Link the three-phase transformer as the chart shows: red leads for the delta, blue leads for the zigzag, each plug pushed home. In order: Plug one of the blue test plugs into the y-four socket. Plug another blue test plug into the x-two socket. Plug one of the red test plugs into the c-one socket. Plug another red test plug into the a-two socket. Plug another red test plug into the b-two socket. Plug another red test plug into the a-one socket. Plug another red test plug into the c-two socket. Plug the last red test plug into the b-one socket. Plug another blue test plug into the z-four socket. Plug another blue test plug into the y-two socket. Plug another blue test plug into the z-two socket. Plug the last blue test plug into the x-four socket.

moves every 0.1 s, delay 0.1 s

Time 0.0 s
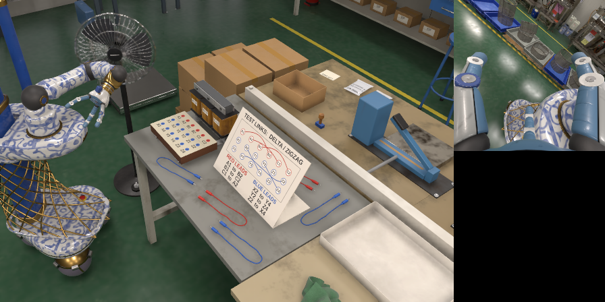C540 R352783631450539422417504555142t500418647i571541647m429541647e334788737

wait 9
R500500500502499503500
R500500500510492517500t500506500i495497500m505497500
R500500499519484532500t500512500i490494500m510494500
R499500499525480540500i490494500m510494500
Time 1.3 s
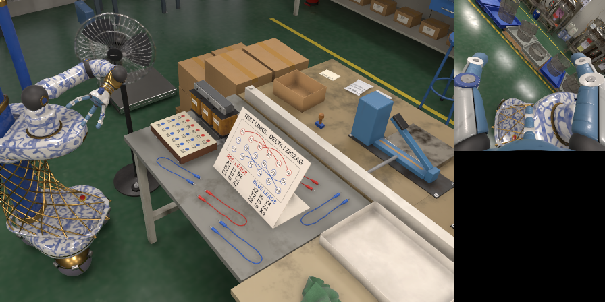C540 R352783631450538422414485548141t500421647i568539647m432539647e333786738

R500500500526480541500t500509499i491495499m509495499
R500500500526479541500t500506500i491495500m509495500
R500500500525479541500t500505500i490495500m510495500
R500500499526479542500t500506500i490494500m510494500
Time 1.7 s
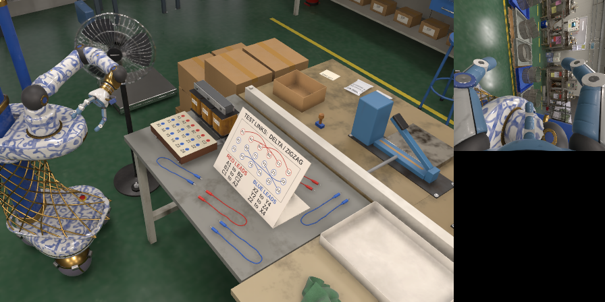C540 R352783631451539422432427506114t500433647i556532647m444532647e329767739

R500500499525480541500t500507500i490494500m510494500
R500500499526479541500t500508500i490494500m510494500
R500500500526479541500t500508500i490494500m510494500
R500500500525480541500t500508500i490494496m510494496
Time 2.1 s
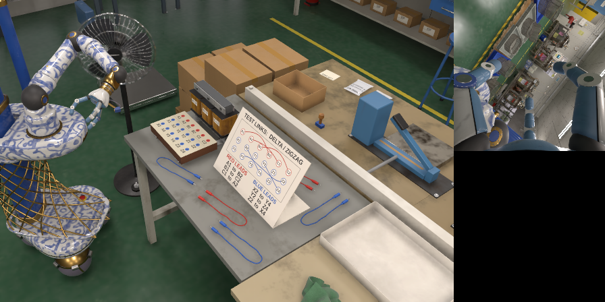C540 R352783631451539422489409461090t500442647i544525647m456525647e325748736

R500500500525480541500t500508500i490494492m510494492
R500500499526479542500t500509500i490494488m510494488
R500500499526479542500t500509498i490494489m510494489
R499500499525480541500t500512493i490495493m510495493
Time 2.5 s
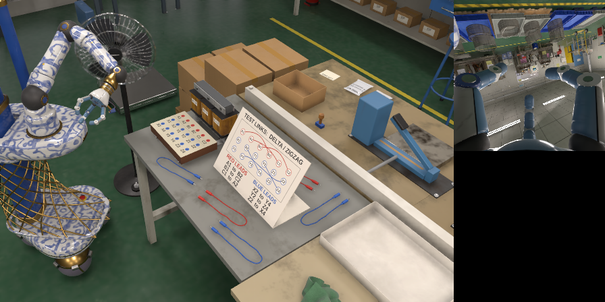C540 R352783631451539422553442438063t500452647i531518637m469517637e322731726

R499500500526480541500t500512490i490495497m510495497
R500501500526480541500t500513488i495497499m506497499
R500501500524481539500t500511492i495497500m505497500
R500500500515488525500t500508496
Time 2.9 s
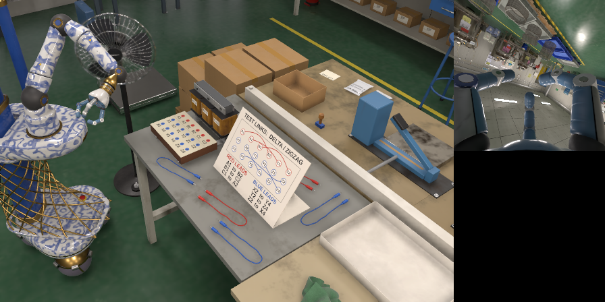C540 R352783632450539422586507449038t500468635i521512633m479512633e321718714

Rt500506499
R500500500501500501500t500505500
Rt500502500
Rt500503500
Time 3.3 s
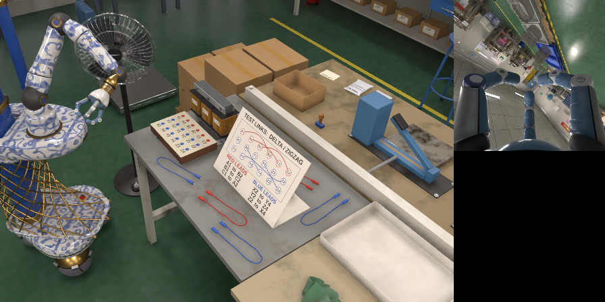C540 R352783631450539423587525457029t500476633i519511633m481511633e322715709

R500499500
R500496500e499496501
R500489500e499489501
R500482500e499482500
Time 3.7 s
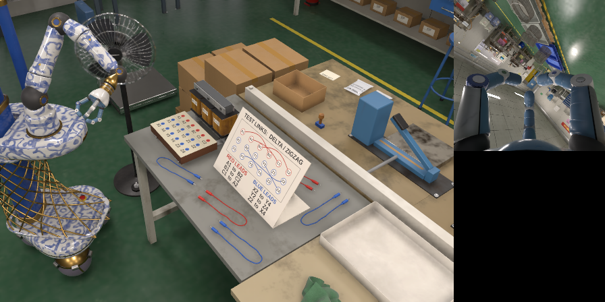C540 R352782631450539423587525456028t500477633i519511633m481511633e321714709

R500476500e498477499
R500474499e497476499
R500476499e498477500
R500477500e499478500
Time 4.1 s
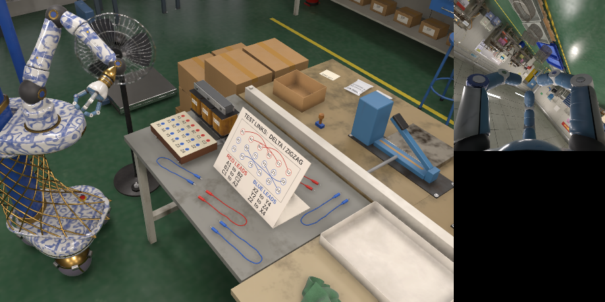C540 R352772631450539423587525457028t500478633i519511633m481511633e321705709

R500478500e500478500
R500478500e500478500
R500479500e500479501
R500479500e500479501
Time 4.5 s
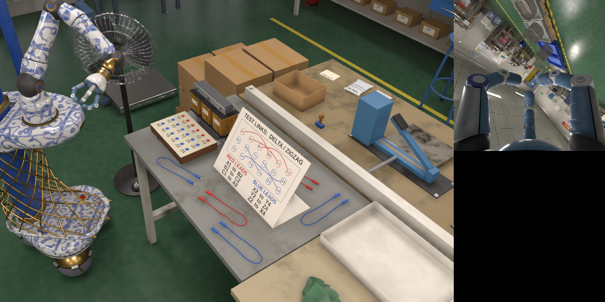C540 R352763631450539423587525456028t500478633i519511633m481511633e321696708

R500479500e500479501
R500483500e502481501
R500489500e503486502
Re502493502
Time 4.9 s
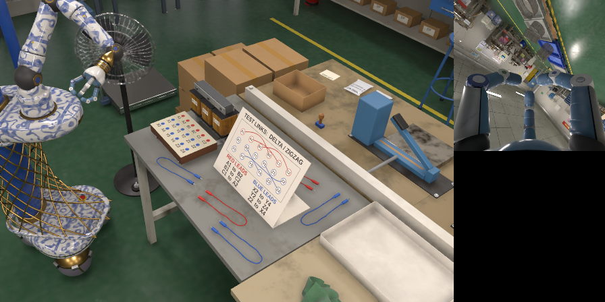C540 R352755631450539423587525456028t500478633i519511633m481511633e321688709

hold
hold
hold
hold
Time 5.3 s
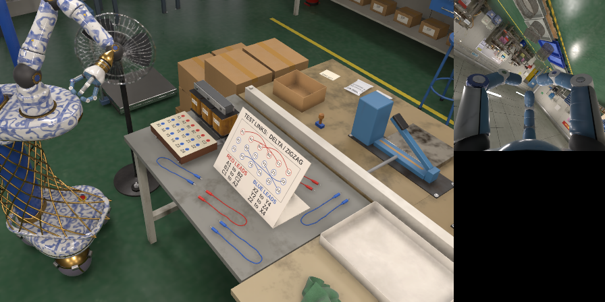C540 R352755631450539423587525456028t500478633i519511633m481511633e322686709

B501499500
B503496501
B506492503
B510487505
B514483507
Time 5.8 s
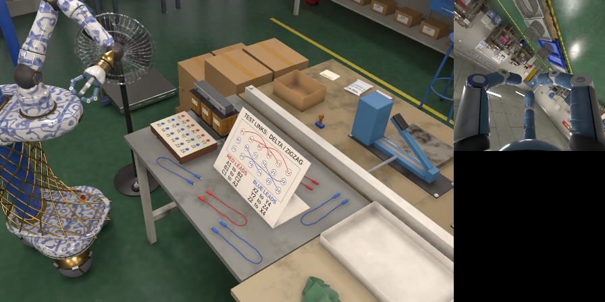C540 R353755630450539422587525457028t500478633i519511633m481511633e322686708

B518478509
B522474510
B526469512
B529465514
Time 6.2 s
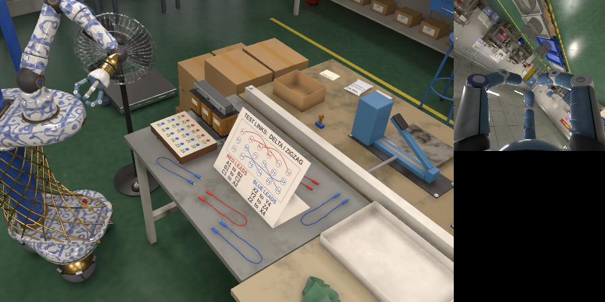C540 R360755623452539421588524459028t500478633i519511633m481511633e327686699

B532461515
B535458516
B538455517
B541452519
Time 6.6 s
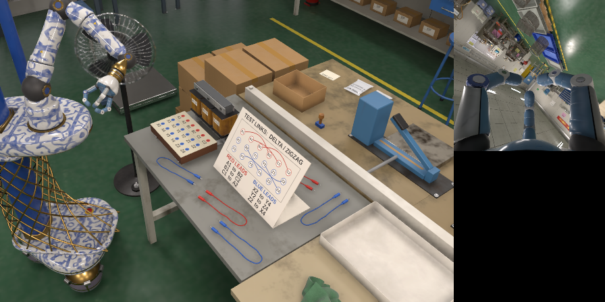C540 R373755609456539419589525463028t500478633i519511633m481511633e337686685

B543449520
B545447521
B546445522
B547444522
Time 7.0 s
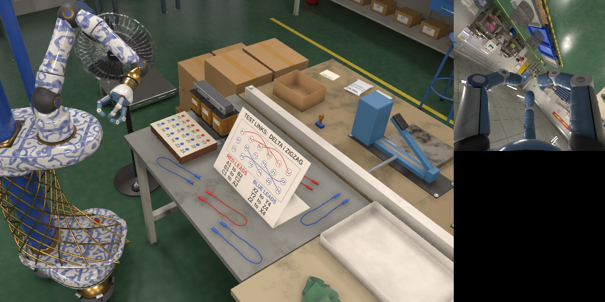C540 R391755592460539417591525468028t500478633i519511633m481511633e351686666

B548443522
B550441523
B550440523
B550441523
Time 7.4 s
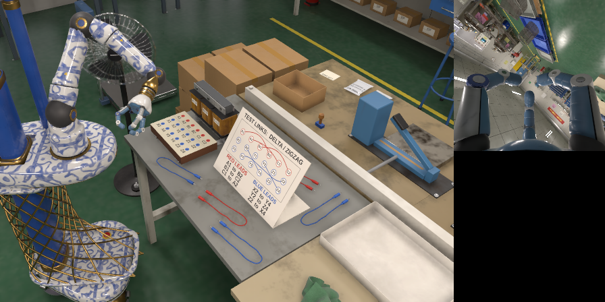C540 R413755574466539414593525474028t500478633i519511633m481511633e369686645

B550441524
B550441523
B548442522
B548443522
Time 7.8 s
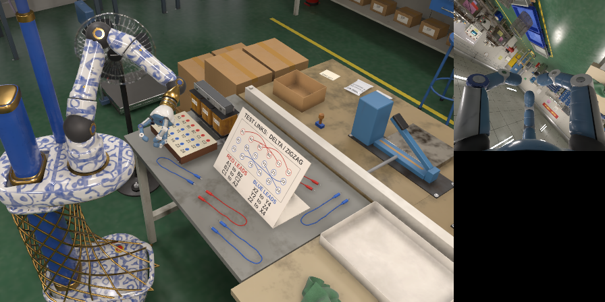C540 R440755555472539412595525481028t500478633i519511633m481511633e393686620

B546446521
B544448521
B542450520
B539453518
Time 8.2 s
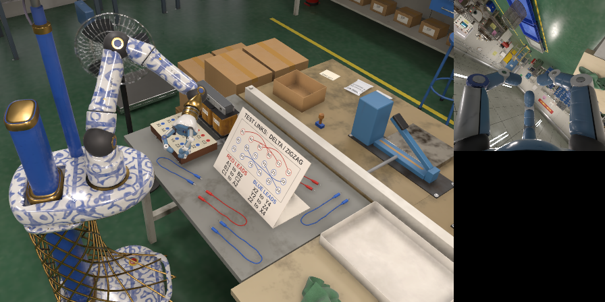C540 R461755543477539411596525486028t500478633i519511633m481511633e407686607

B537456517
B535459516
B531462515
B528466513
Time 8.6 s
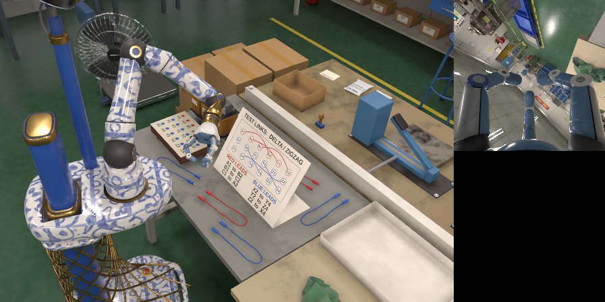C540 R480755532482539410596525491028t500478633i519511633m481511633e424686593

B525470512
B521475510
B517479508
B514483506
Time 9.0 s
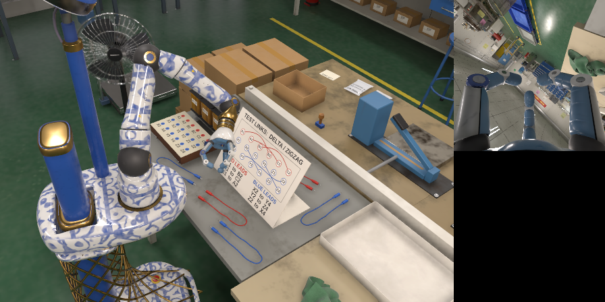C540 R495755525485539409597525495028t500478633i519511633m481511633e437686583

B510488505
B506493503
hold
hold
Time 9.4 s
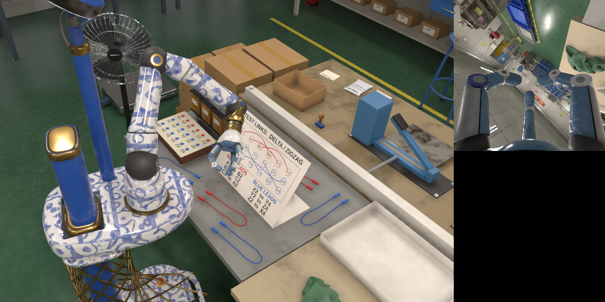C540 R500755523486539409597525496028t500478633i519511633m481511633e440686581

hold
hold
R501501500500499501500
R502504501501497504500
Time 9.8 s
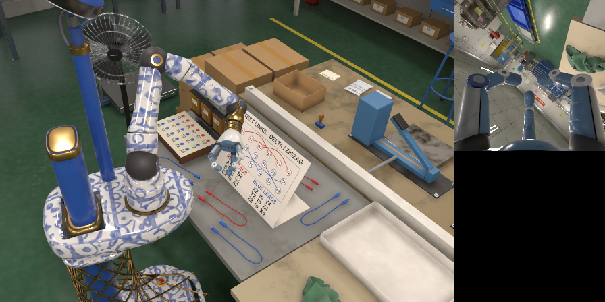C540 R500755523486539409597525496028t500478633i519511633m481511633e440686581

R504509503503494509500
R506516506504489514500e504501500
R508523509506484520500e505502502
R508529512507480526500e507502501
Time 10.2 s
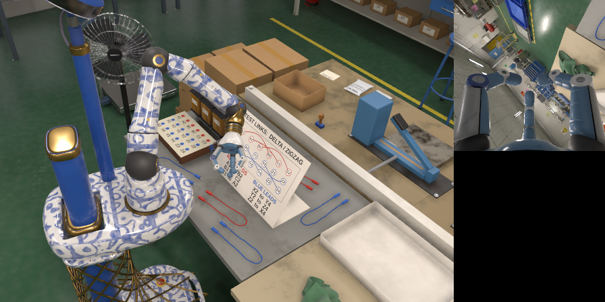C540 R502760524491541409592539508028t500478633i519511633m481511633e442686581

R509534515509476531500e509500499
R508539519510472535500e510500497
R506544523510467539500e511500497
R503548528511463541500e512500496
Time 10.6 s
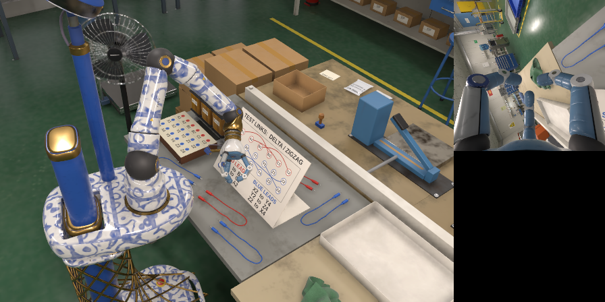C540 R506778533503552414547575547028t500478633i519511633m481511633e447688582

R499551533511459543500e512499495
R495552537512456544500e513499494
R489552541512453544500e513499494
R484549545512451542500e513498493
